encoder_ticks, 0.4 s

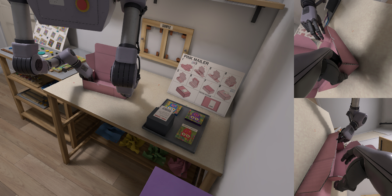R joints -46 -1 98 -75 31 14, 234 -144 81, 68 -4 -74, 36 89 28, 62, tips 15 8 124, 24 86 125, 5 85 125, -11 40 65, -27 38 59. L joints -20 -1 96 -144 67 57, 295 82 33, 41 5 -91, 20 97 14, 3, tips 13 -36 124, 21 -54 121, 5 -54 120, -12 -43 56, -28 -40 51. Torso joints 692. Base. Camera -766 -271 676, 82 -6 -56, 1 -99 12
1524,2040,3159,1193,2406,2203,62,15,8,124,24,86,125,5,85,125,-11,40,65,-27,38,59,1817,2042,3139,409,2806,2693,3,13,-36,124,21,-54,121,5,-54,120,-12,-43,56,-28,-40,51,692,0,0,2048

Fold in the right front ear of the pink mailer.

1499,2074,3203,1192,2406,2444,62,15,8,124,24,86,125,5,85,125,-12,40,65,-27,37,59,1815,2040,3130,407,2803,2689,0,20,-69,109,20,-44,117,5,-45,115,-12,-44,57,-28,-40,50,691,0,0,2048
